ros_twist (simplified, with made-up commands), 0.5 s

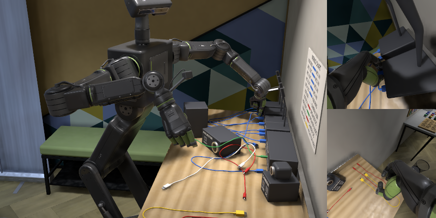R 421 -392 290, 29 46 -84, 60 -77 -22, 8, tips 18 31 106, 18 64 108, 6 44 74, -10 40 66, -21 39 60. L 419 578 49, 6 7 -100, 43 -90 -3, 7, tips 5 -32 122, 23 -52 124, 6 -56 126, -10 -43 56, -22 -42 51. Base. Camera 823 -1386 794, -43 84 -35, 89 45 0

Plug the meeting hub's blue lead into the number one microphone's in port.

right_twist: {linear: {x: 0.006, y: 0.002, z: -0.002}, angular: {x: 0.00, y: 0.00, z: 0.00}}
right_gripper: {position: 0.008}
right_thumb: {thumb_x: 0.000, thumb_y: 0.000, thumb_z: 0.000}
right_index: {index_x: 0.000, index_y: 0.000, index_z: 0.000}
right_middle: {middle_x: 0.000, middle_y: 0.000, middle_z: 0.000}
right_ring: {ring_x: 0.000, ring_y: 0.000, ring_z: 0.000}
right_little: {little_x: 0.000, little_y: 0.000, little_z: 0.000}
left_twist: {linear: {x: -0.022, y: -0.001, z: -0.007}, angular: {x: 0.00, y: 0.00, z: 0.00}}
left_gripper: {position: 0.017}
left_thumb: {thumb_x: -0.034, thumb_y: 0.115, thumb_z: 0.067}
left_index: {index_x: 0.016, index_y: -0.069, index_z: 0.033}
left_middle: {middle_x: 0.005, middle_y: -0.073, middle_z: 0.039}
left_ring: {ring_x: 0.000, ring_y: 0.000, ring_z: 0.000}
left_little: {little_x: 0.000, little_y: 0.000, little_z: 0.000}
cmd_vel: {linear: {x: 0.001, y: 0.000}, angular: {z: -0.004}}
